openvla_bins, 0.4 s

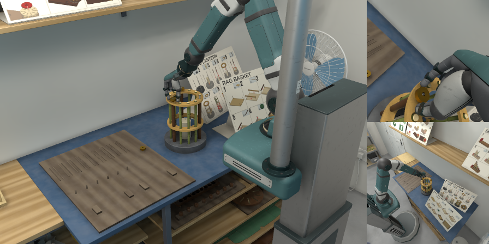R -44 -101 1565, 2 88 48, -67 -35 66, 17, tips 9 25 124, 21 67 126, 7 45 69. Base. Camera 1764, -2 -88 -48

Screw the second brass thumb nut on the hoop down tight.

128 128 128 128 128 128 0 129 138 127 128 118 126 128 128 128 128 128 128
